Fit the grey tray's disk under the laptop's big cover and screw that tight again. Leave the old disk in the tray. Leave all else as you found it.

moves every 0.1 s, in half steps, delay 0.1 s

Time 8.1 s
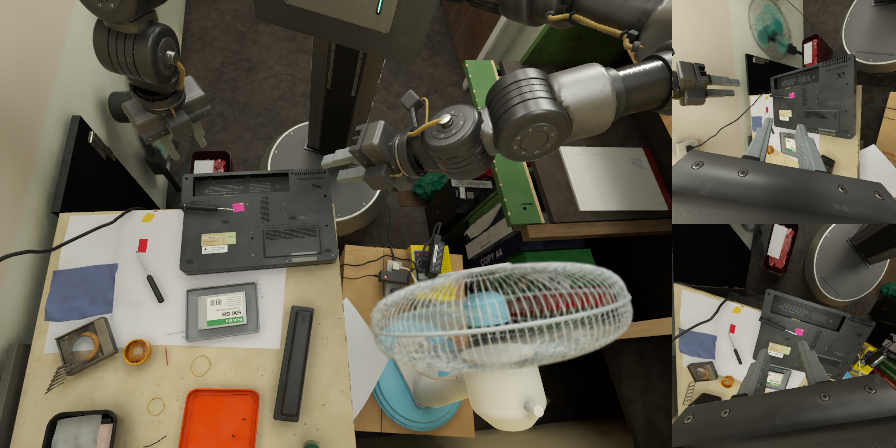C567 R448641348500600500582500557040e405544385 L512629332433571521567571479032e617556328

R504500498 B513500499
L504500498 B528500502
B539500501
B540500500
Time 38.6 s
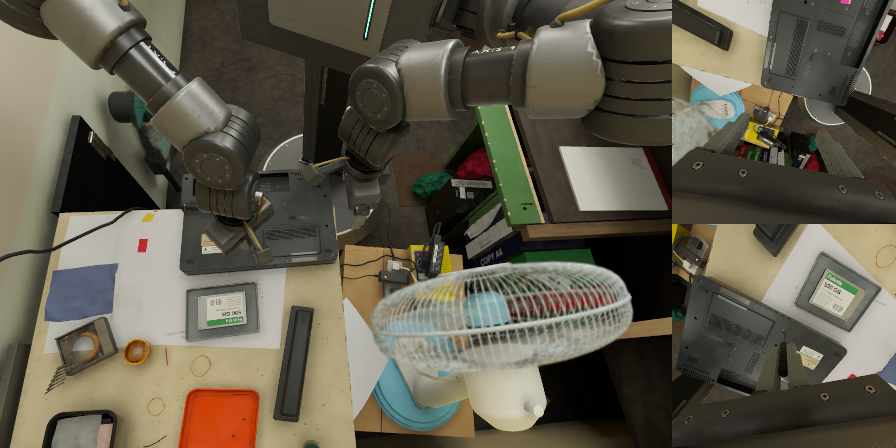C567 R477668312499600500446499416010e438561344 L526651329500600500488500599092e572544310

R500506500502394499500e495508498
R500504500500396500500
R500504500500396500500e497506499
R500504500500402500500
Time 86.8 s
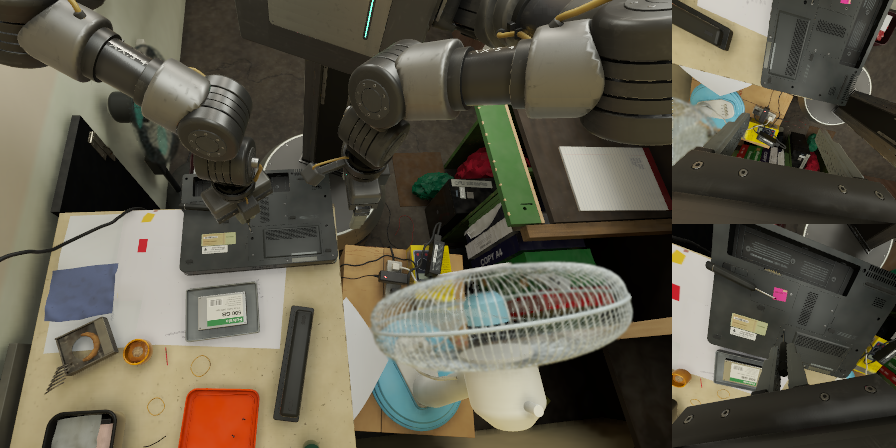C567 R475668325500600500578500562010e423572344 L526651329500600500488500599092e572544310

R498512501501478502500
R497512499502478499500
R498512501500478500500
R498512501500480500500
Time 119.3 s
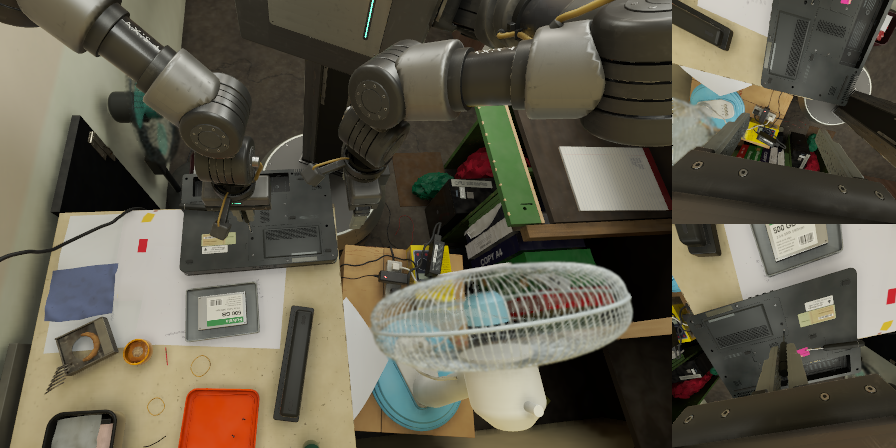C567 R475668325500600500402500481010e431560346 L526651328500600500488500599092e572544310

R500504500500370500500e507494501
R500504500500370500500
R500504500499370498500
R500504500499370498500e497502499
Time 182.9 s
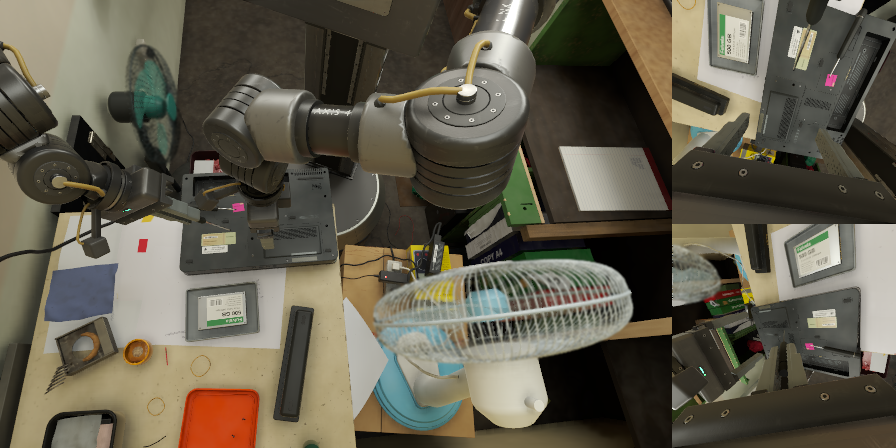C567 R456649315557582507419558491010e388564362 L487661320500600500488500599092e539566304

R500540500e500540500 L500540500e500540500
R500540500e500542500 L500542500e500542500
R500536500e500538500 L500538500e502538499
R500538500e500538500 L502538499e502538499
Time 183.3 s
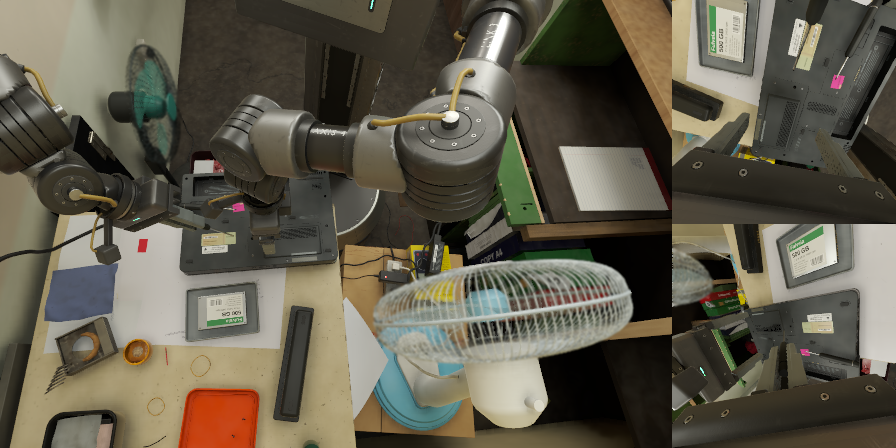C567 R456658315557582507419557491010e388575362 L487670320500600500488500599092e539576304

R500538500e500540500 L500538500e502538499
R501538502e500540500 L501538502e501540502
R500532500e499536503 L500532500e500536500
R500524500e499528503 L500524500e502526499
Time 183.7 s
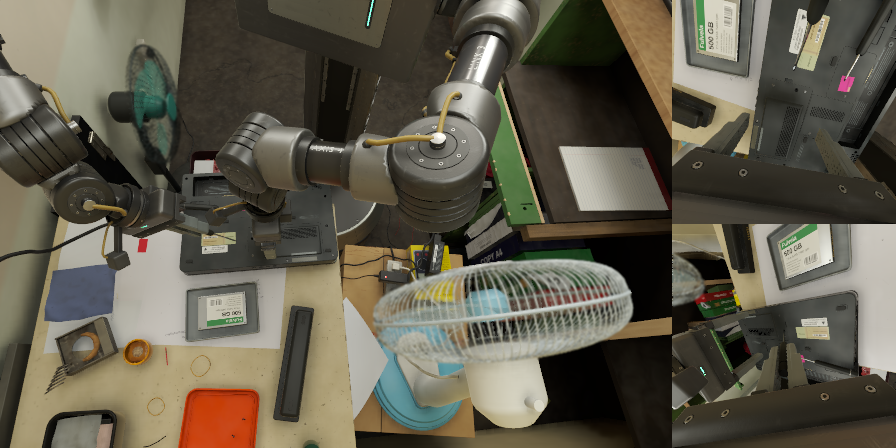C567 R456665315557582507419557491010e388582363 L487678320500600500488500599092e540584304

R500510500 L500510500
hold
hold
hold
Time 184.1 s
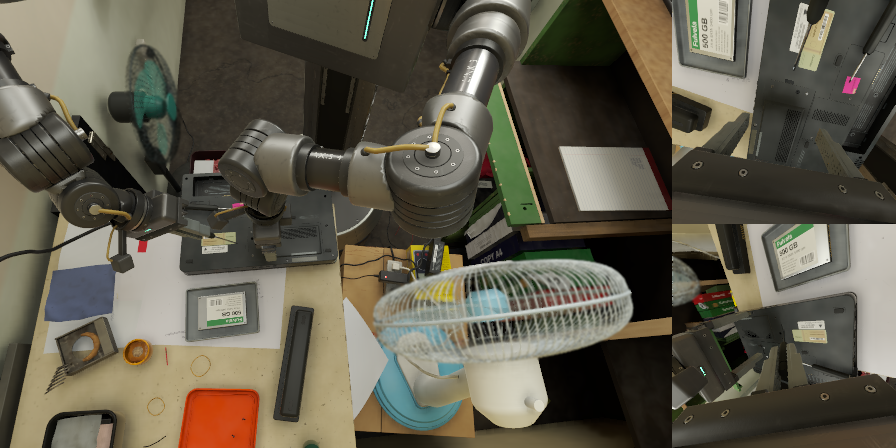C567 R456667315557582507419558490010e388584363 L487679320500600500488500599092e540585304

hold
R502502499 L500504500
R513512501 L500516500
R523522503 L498530501
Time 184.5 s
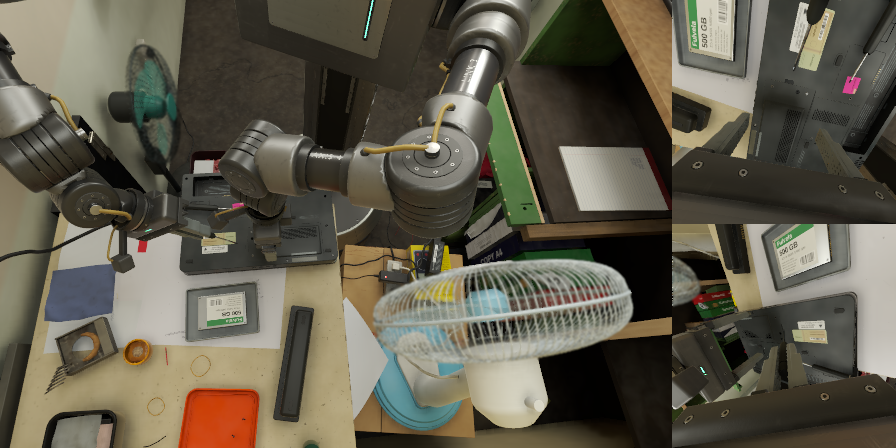C567 R457668315557582507419558490010e388585362 L487681320500600500488500599092e539586304

R523524503 L500538500
R513518501498500501500 L500538500
R507514501 L500530500
R505510502 L500522500
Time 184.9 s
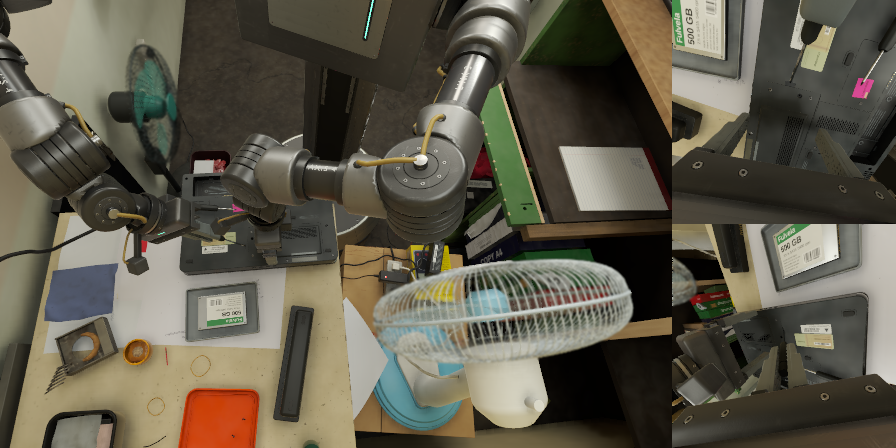C567 R460672316557582506419557490010e390588361 L486688320500600500488500599092e538592305

R503508501 L500516500
R502508499 L500512500
L500506500
R503508501501500502500
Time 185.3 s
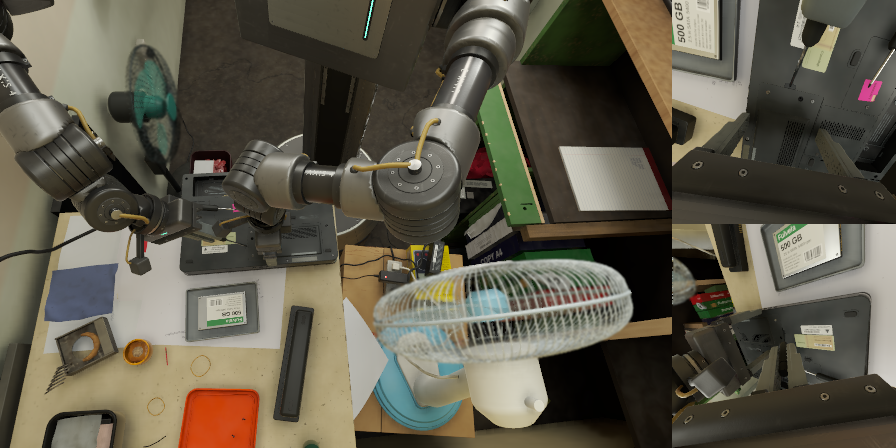C567 R460673316558582507419558490010e390588361 L486690320500600500488500599092e538594305

R504506500
R507506501
R510506502
R510508502
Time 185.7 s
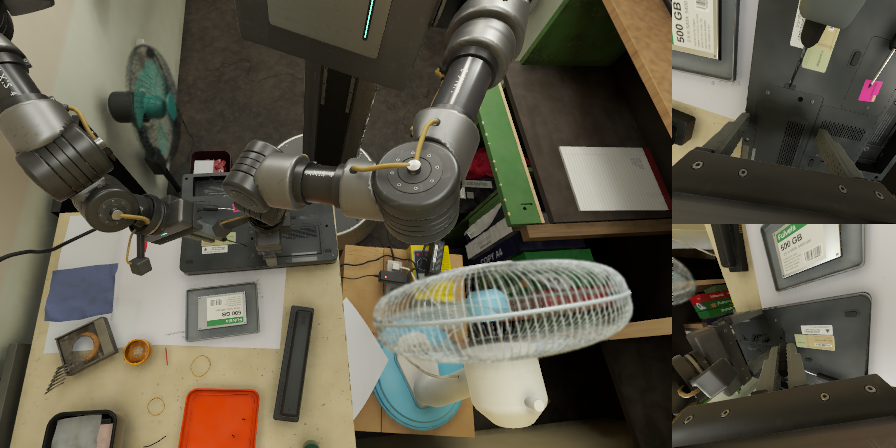C567 R461673316557582507419557490010e390588360 L486690320500600500488500599092e538594305

R510508502
R507506501
R507504501
R507500501
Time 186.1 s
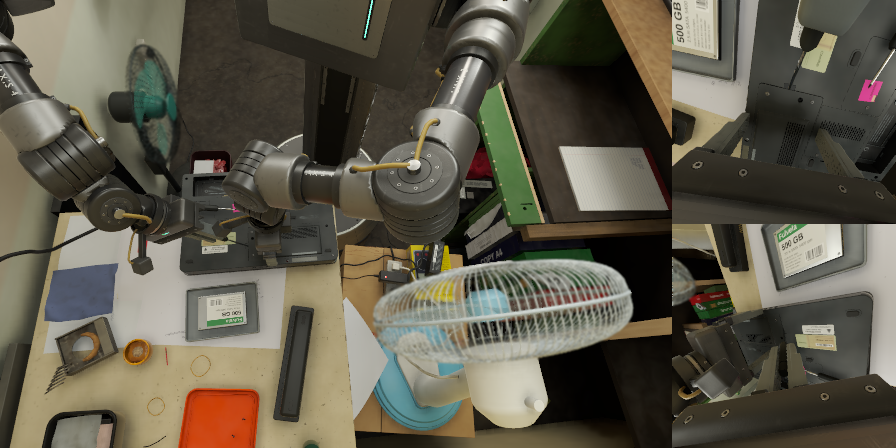C567 R461673316557582507419557490010e390588360 L486690320500600500488500599092e538594305

R507498501 L502502499
R507496501 L500504500
R507494501 L500506500
R505492502
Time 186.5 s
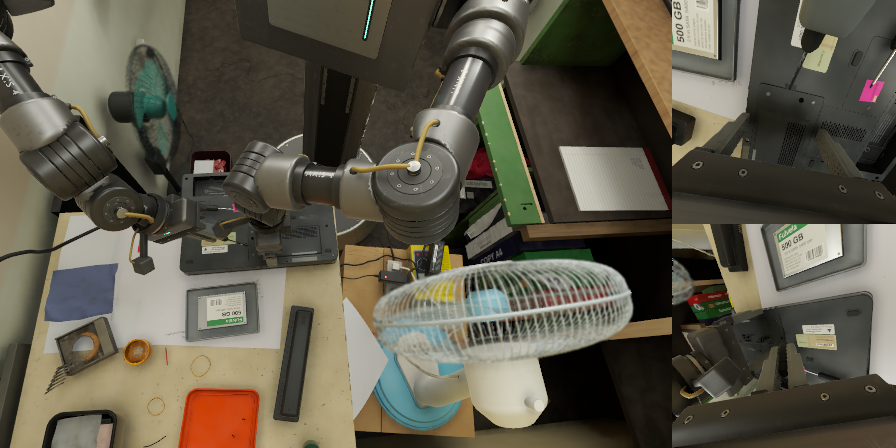C567 R462672316555583507418556490010e391587360 L486691320500600500488500599092e538594305

hold
R504496500
hold
hold
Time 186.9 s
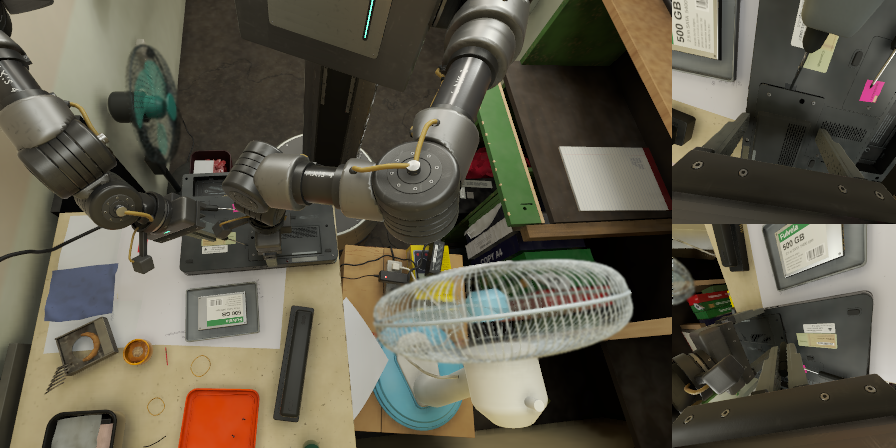C567 R462672316556583507418556490010e391587360 L486691320500600500488500599092e538594305

L500506500500500500495
hold
hold
hold
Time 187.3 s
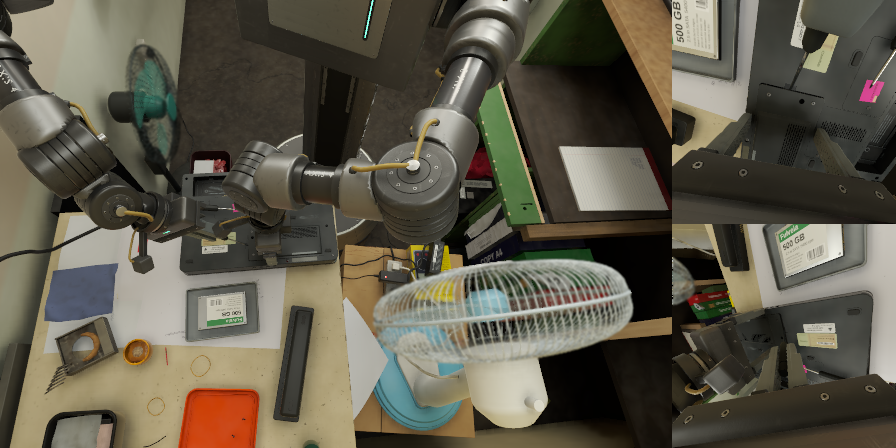C567 R462672316556583507418556490010e391587360 L486691320500600500488500599087e538594305

L500506500500500500496
hold
L502506499500500500497
hold
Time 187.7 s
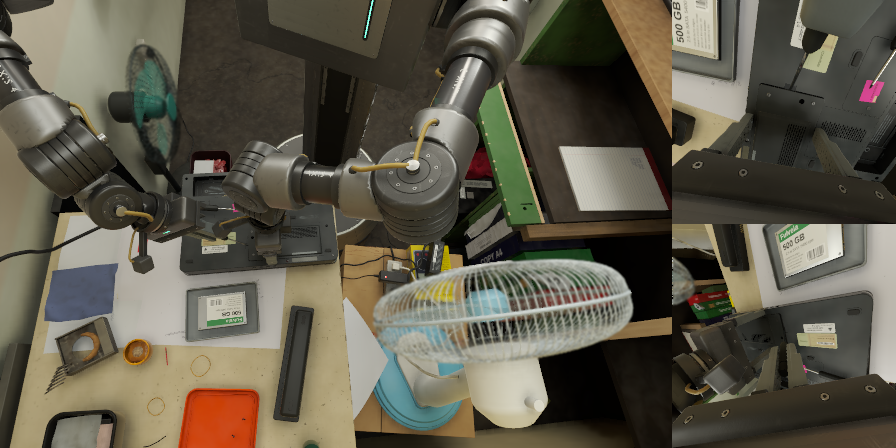C567 R462672316556583507418556490010e391587360 L486691320500600500488500599080e538594305

hold
L502506499500500500495
hold
hold
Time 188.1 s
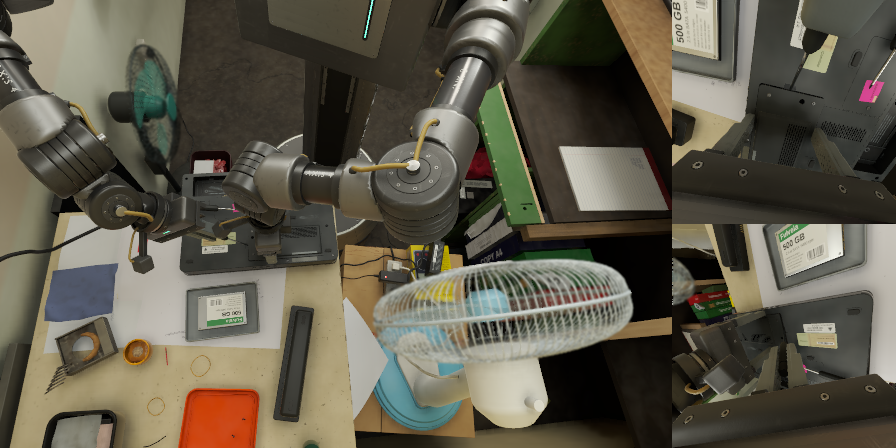C567 R462672316556583507418556490010e391587360 L486691320500600500488500599079e538594305

hold
L502506499500500500495
hold
hold
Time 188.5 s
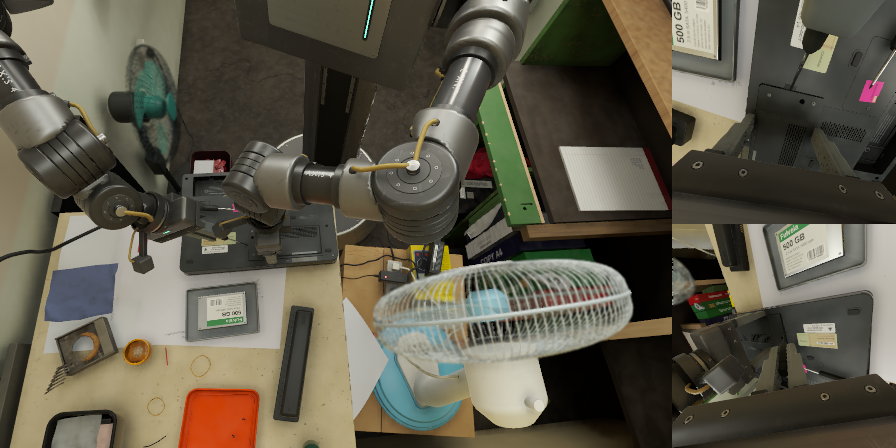C567 R462672316556583507418556490010e391587360 L486691320500600500488500599079e538594305

hold
hold
R497498499
R490496498
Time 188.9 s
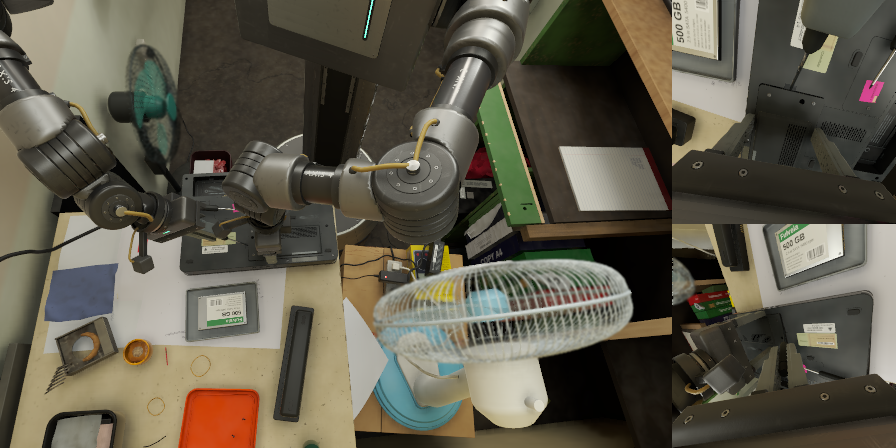C567 R461672316556583507418556490010e390587360 L486691320500600500488500599079e538594305

R479488496 L502504499
R469476499 L500502500
R463462515499500507500 L500500500
R459452536498502516500 L500498500
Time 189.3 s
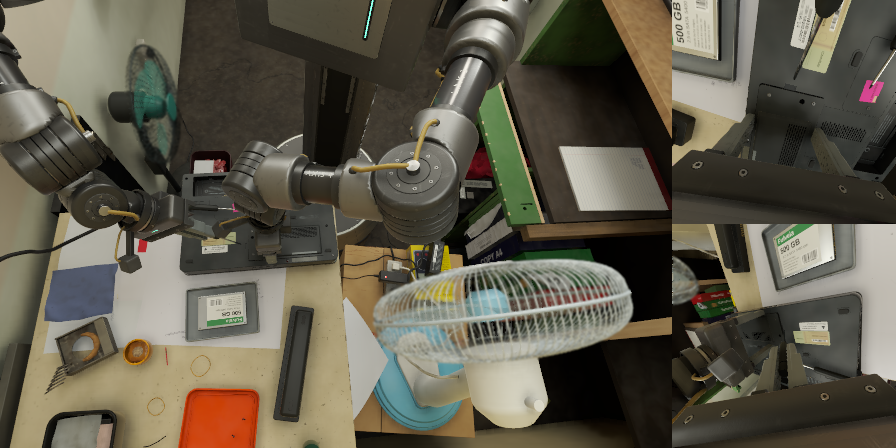C567 R457668316557582507418557490010e389586362 L486691320500600500488500599079e538594305

R457444565499502527500 L500496500
R455436586500504535500 L500494500
R454432598500504539500e483408549 L500494500
R455432599498504540500e492406550 L500496500
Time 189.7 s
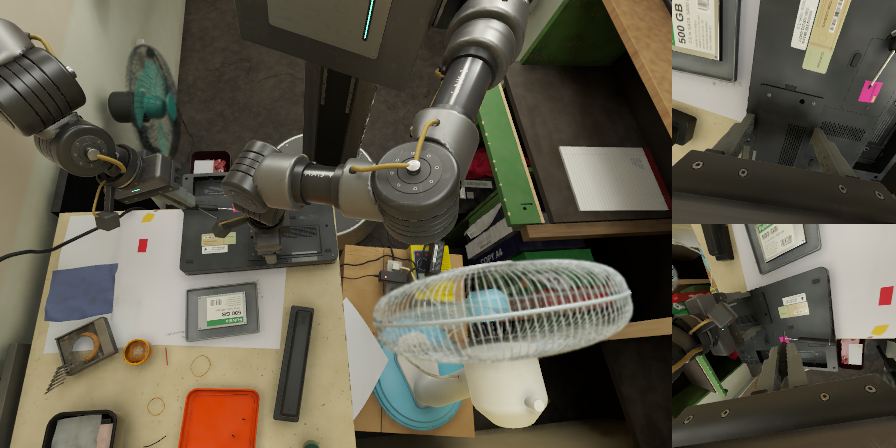C567 R447655332536593504407537492010e382568373 L486690320500600500488500599079e538593305

R455432599498504540500 L500496500
R454434598498506540500
R458438587499506536500
R464448576499504531500
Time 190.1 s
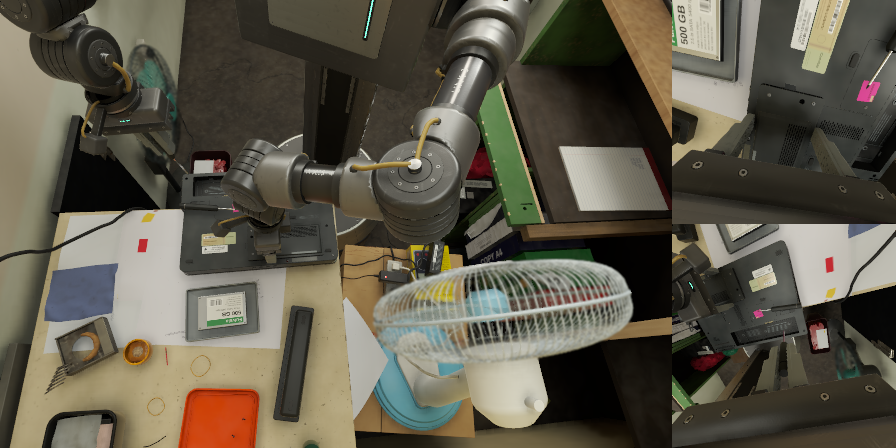C567 R438642351511599500401511495010e382552383 L486689320500600500488500599079e538593305

R474462554501502522500
R484476533502502514500
R493490514
R498498505
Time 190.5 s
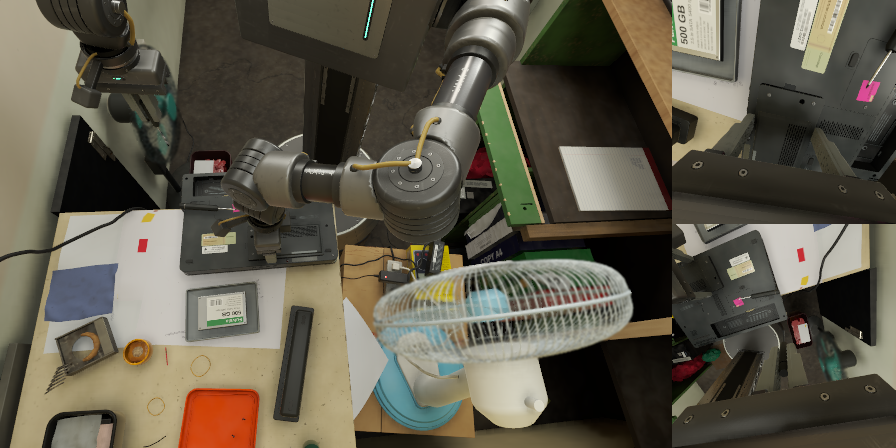C567 R434636359500600500400500496010e383545387 L486689320500600500488500599079e538593305

hold
hold
R500500500498500501500 L501492502
L501484506
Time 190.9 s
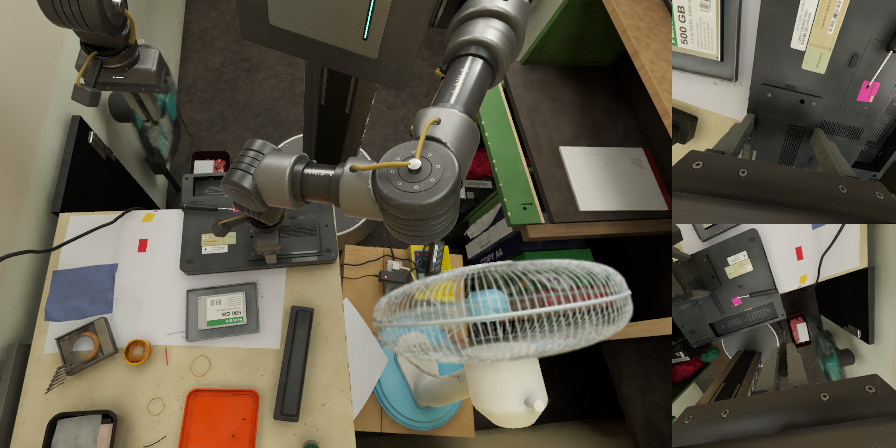C567 R434636359500600500400500497010e383545387 L486689320500600500488500599079e538593305

L497484519
L496490535
L496498546
L496500550e477500508
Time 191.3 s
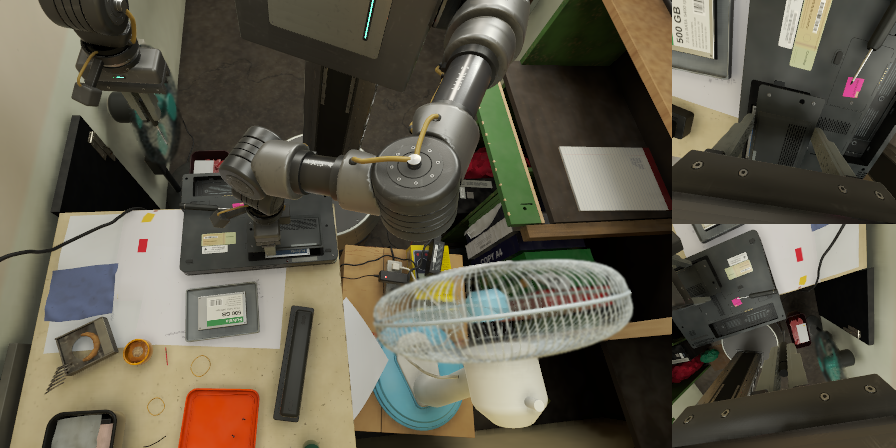C567 R434636359500600500400500497010e384545387 L486687325500600500488500599079e537592305

L495500553e474500510
L494500551e475502513
L494502551e475506513
L494500551
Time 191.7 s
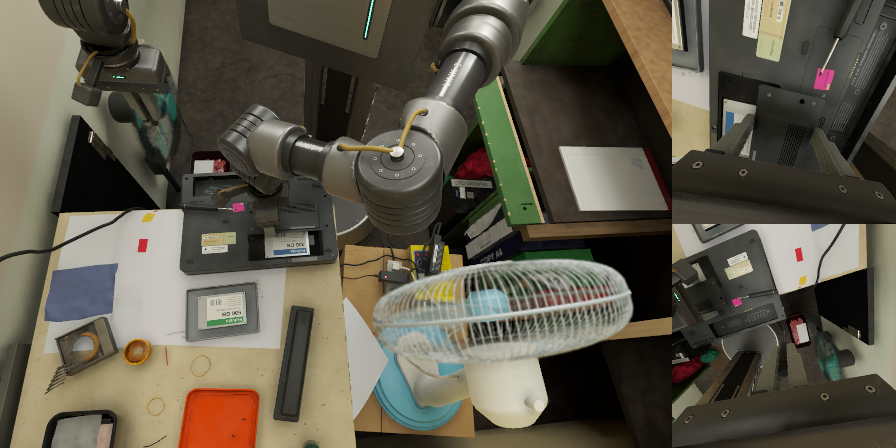C567 R434636359500600500400500497010e384544387 L484687335500600500488500599079e532592307

L496500550
L496502546
L497510532
L498518516
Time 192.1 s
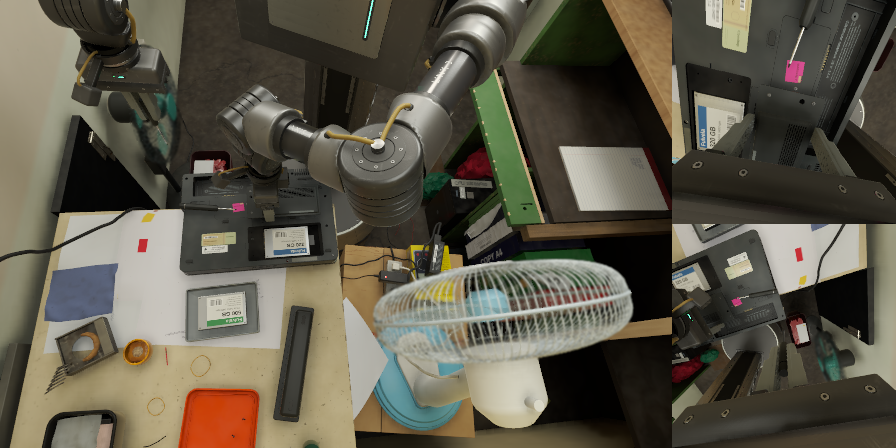C567 R434636359500600500400500497010e384545387 L483688345500600500488500599079e526594311

L500518504
L500512500
L500506500
L500504500
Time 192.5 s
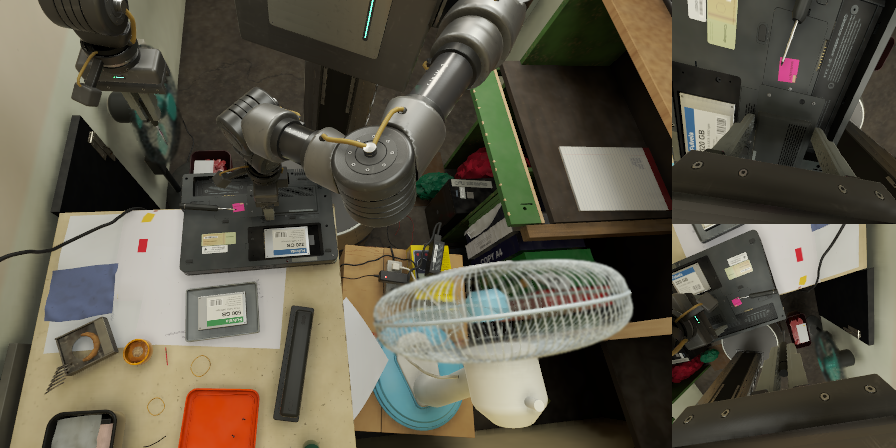C567 R434636359500600500400500497010e384545387 L483690345501600500488500599079e526596311

L500504500501500502500
hold
hold
L500500500500500500500
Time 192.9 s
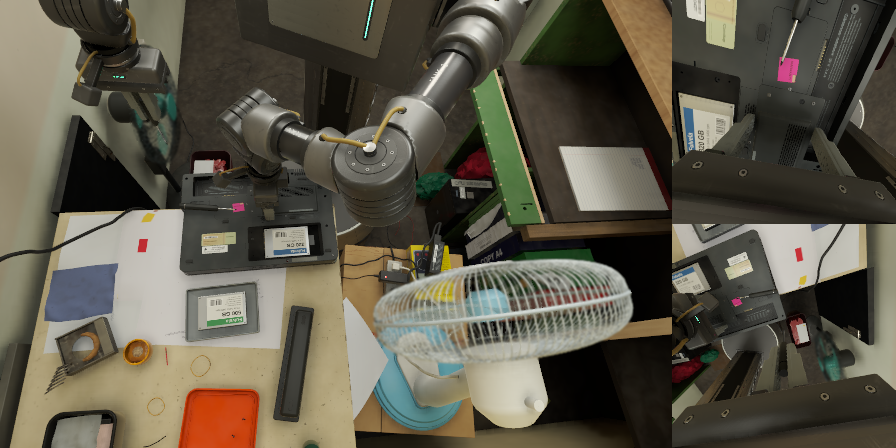C567 R434636359500600500400500497010e384545387 L483690346500600500488500599079e526596311

hold
hold
hold
L502500499500500500510
hold
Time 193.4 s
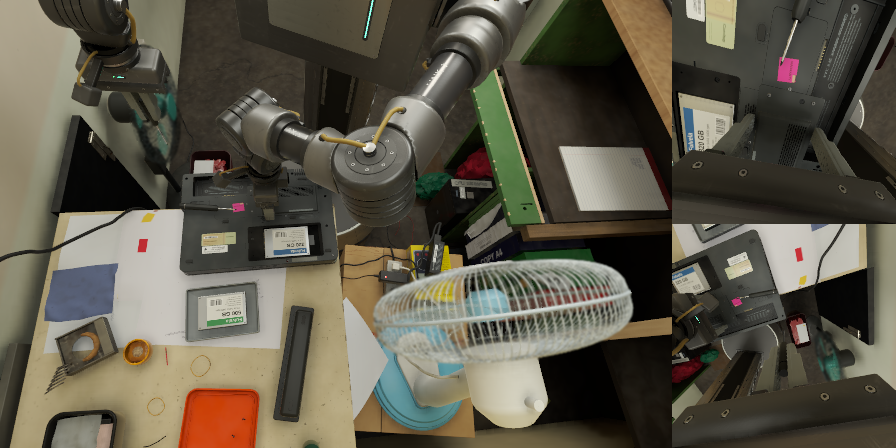C567 R434636359500600500400500497010e384545387 L483690346500600500488500599079e526596311

L500500500500500500505
hold
hold
hold
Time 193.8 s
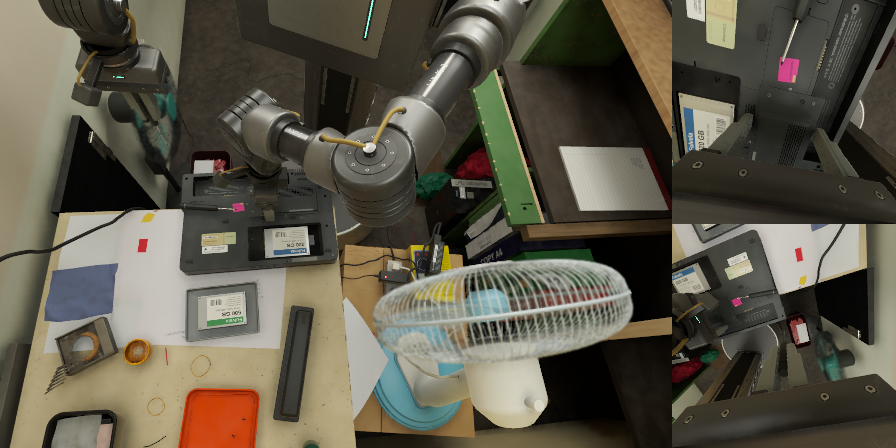C567 R434636359500600500400500497010e384545387 L483691345500600500488500599084e526596311

L500500500500500500505
hold
hold
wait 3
L502478499
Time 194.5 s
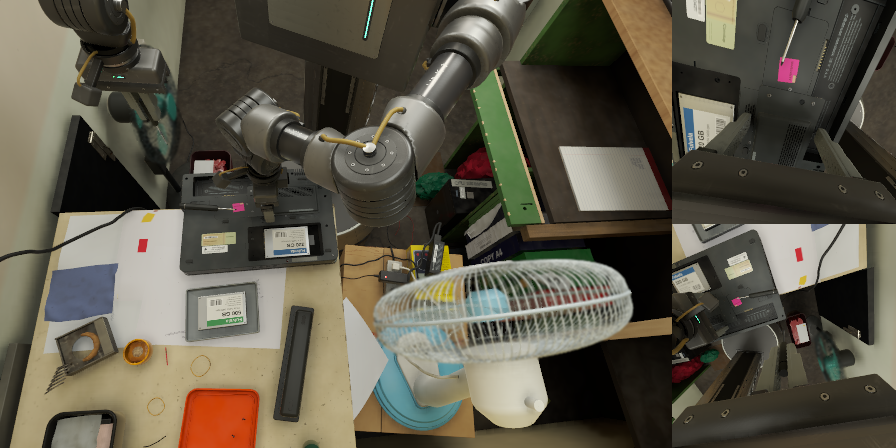C567 R434636359500600500400500497010e384545387 L483691345500600500488500599089e526597311

L502458499501500502500
L508450494500500504500e516448491
L516460486499500507486e525442487
L534472469497500512500e557456470
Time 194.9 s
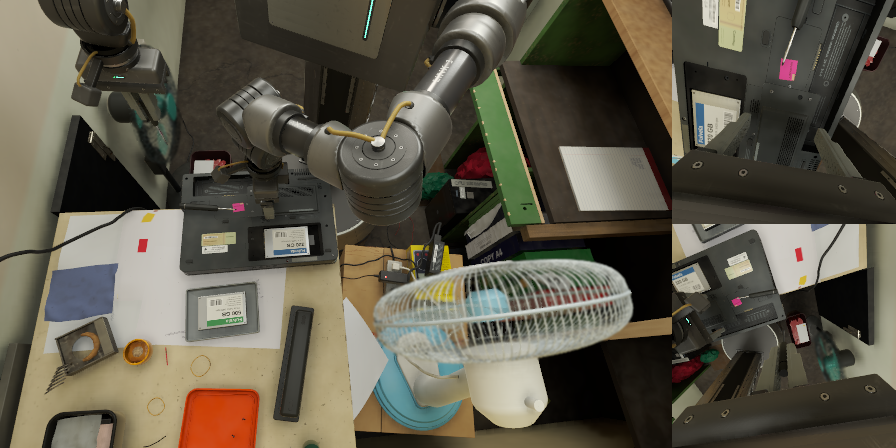C567 R434636359500600500400500497010e384545387 L484683345498600500488500599089e529588309

L548484456497500519474e587484459
L559492447499500522500e617498449
L562496443500500524486
L560496444498500525500
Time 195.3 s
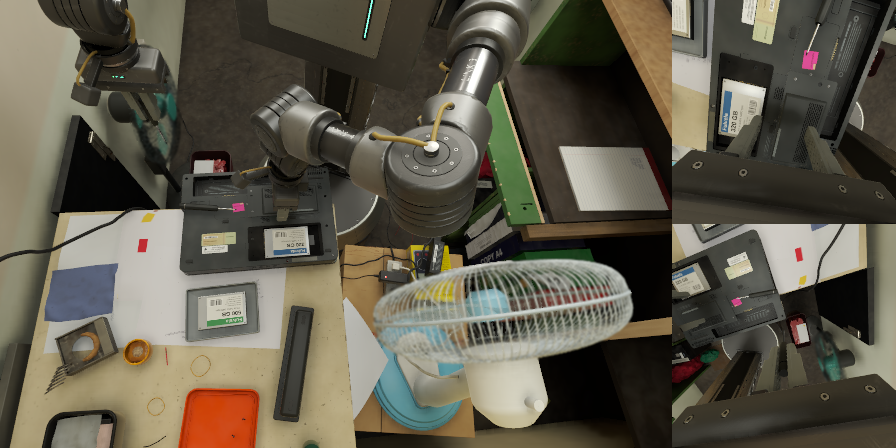C567 R434636359500600500400500497010e383545387 L492680337488599498488500599060e543586303

L558496448497500523490
L549494454496500520500
L544496461497500517497
L530496473499500512500
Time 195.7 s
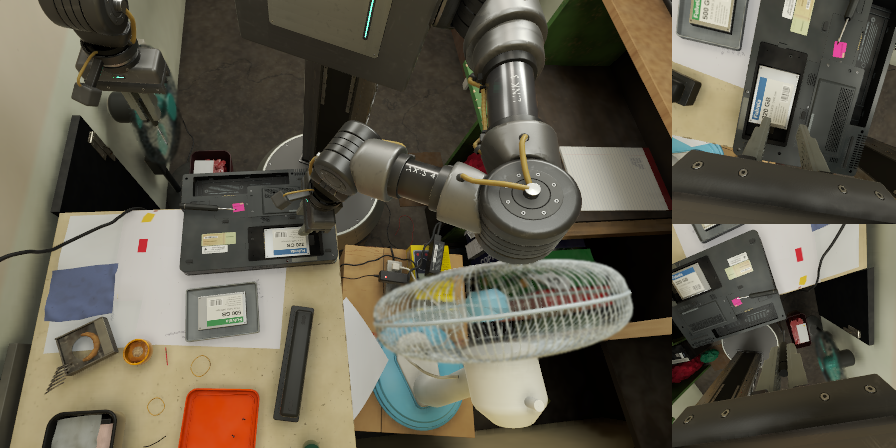C567 R434636359500600500400500497010e383544387 L505679326470595496488500599034e575590297

L519498483499500507500
hold
L502500499
L500500500
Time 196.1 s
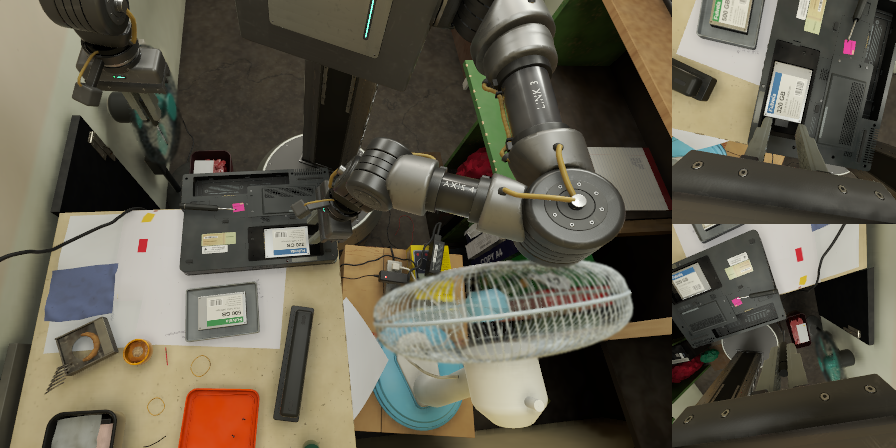C567 R434636359500600500400500497010e384544387 L508679323466594495488500599034e581591297

hold
hold
R500498500
R500494500
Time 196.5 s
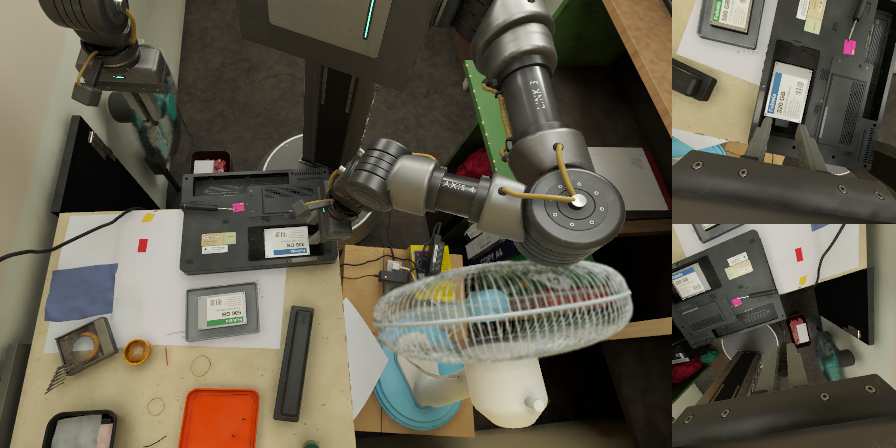C567 R434636359500600500400500497010e384544387 L508679323466594495488500599034e582591297

R500488500e501490502 L500502500e502498499
R500480500e500482500 Le500498500
R500474500e499474498 Le503496501
R501472502e499470498 L500500500501500502500e503496501
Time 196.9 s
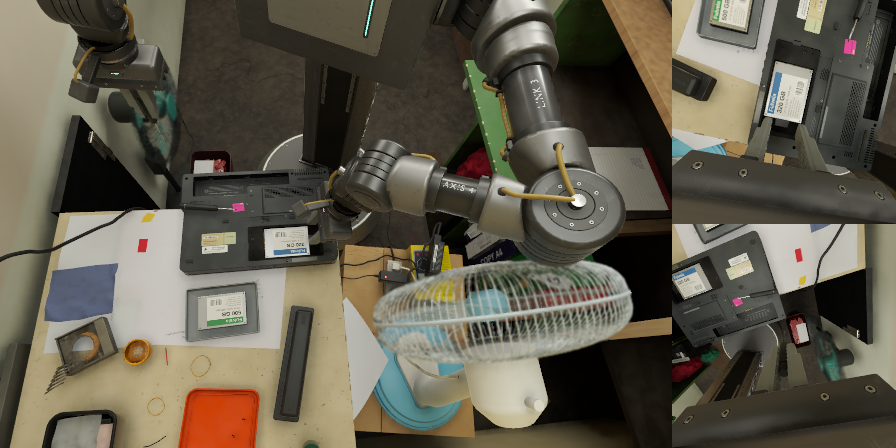C567 R434634359500600500400500497010e384542387 L508679323466594496488500599034e581591297

R501468502e500466500 Le503496501
R500462500e500462500 Le503498501
R500458500e500458500 Le501496502
R500456500e500456500 Le502494504
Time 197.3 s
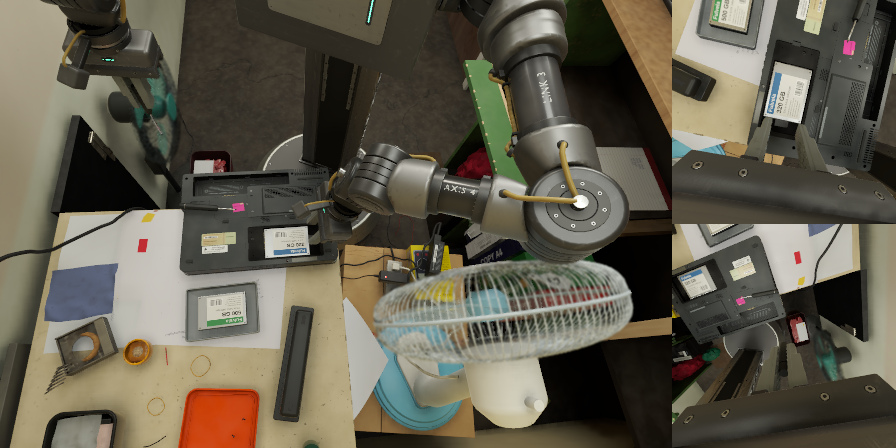C567 R434626359500600500400500497010e384533387 L508679323466594496488500599034e582589298

R500456500e500456500 Le500494504
R500454500e500456500 Le501494506
R500454500e500456500 Le501494506
R500456500e500456500 Le503494507
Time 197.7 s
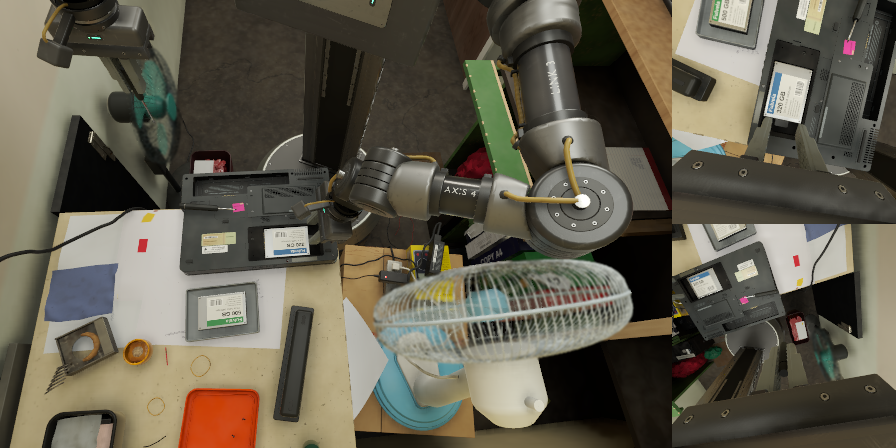C567 R434617359500600500400500497010e383524387 L508679323466594496488500599034e582588299

R500458500e499456498 Le501492508
R500462500e501460497 Le501492508
R501466502e501464497 L500500500500500500500e501492506
R501470502e500470500 L500500500e501494506
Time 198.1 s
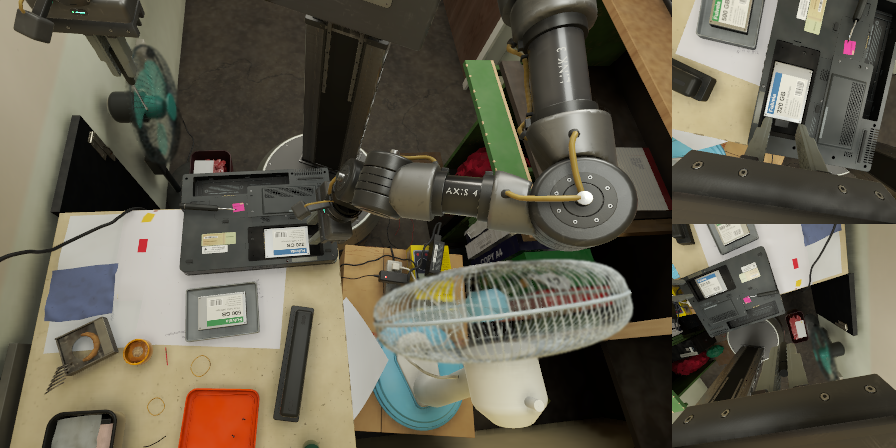C567 R434610359500600500400500497010e383518387 L508679323466594496488500599034e583587300

R500474500e500476500 Le500494504
R500480500e500482500 L500498500
R500488500e500488500
hold
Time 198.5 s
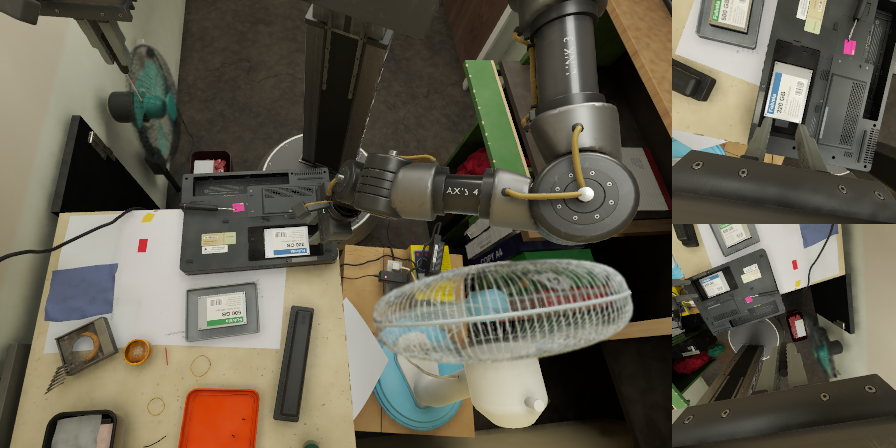C567 R434604359500600500400500497010e383513387 L508679323466594496488500599034e583585301

L500498500
hold
hold
hold
L500518500
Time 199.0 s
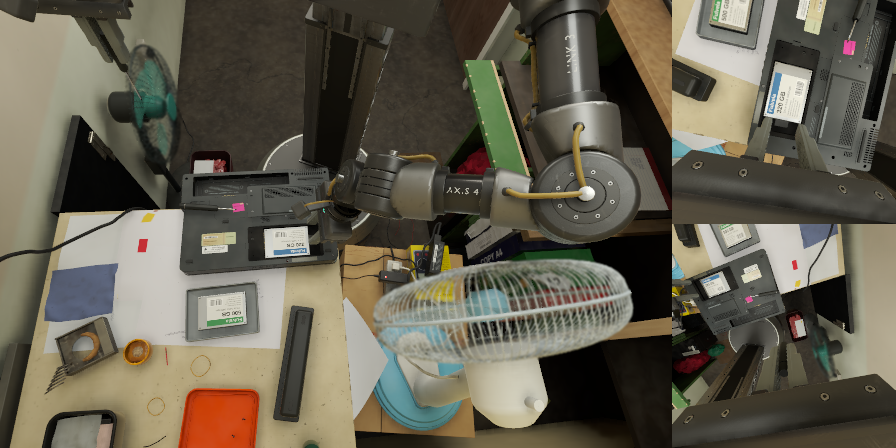C567 R434604359500600500400500497010e384512387 L508679323466594496488500599034e583585301

L500538500
L500548500
L498542501
L499532503
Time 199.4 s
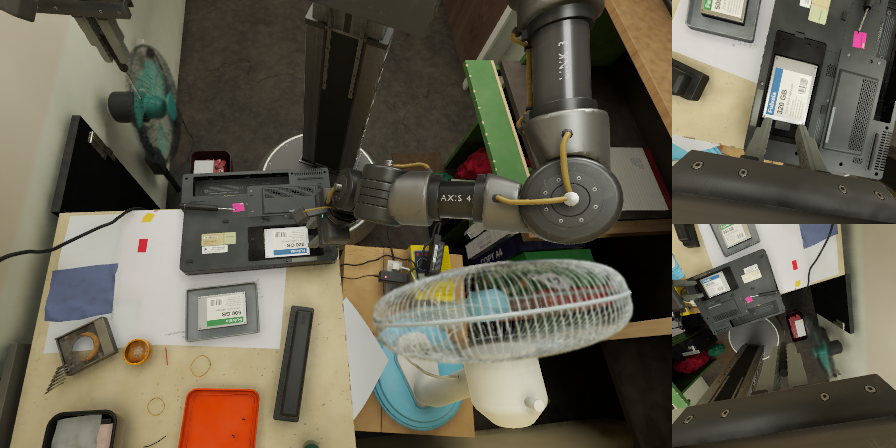C567 R434604359500600500400500497010e384512387 L508686322466594496488500599034e583590302

L500522500
L500516500
L500512500
L501508502
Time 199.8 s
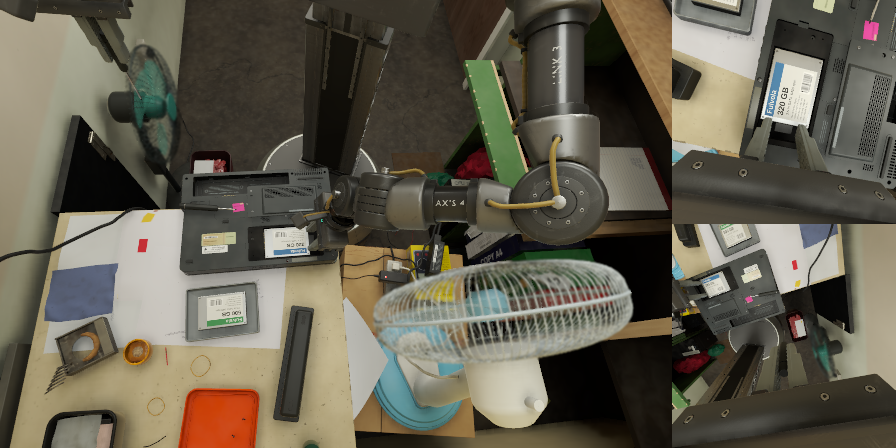C567 R434604359500600500400500497010e384512387 L508691323466594496488500599034e583594304

L500506500
L500502500
hold
hold
hold
